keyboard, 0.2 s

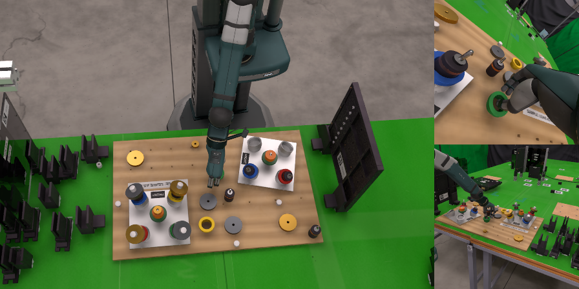R 72 1408 640, 0 100 -1, -18 -1 -98, 22, tips 15 28 124, 21 65 125, 4 65 126. Base. Camera 1448, 5 88 48, 100 -6 0

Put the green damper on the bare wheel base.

> x1 thumb 0 2 0 index 0 -2 0 middle 0 -3 -1
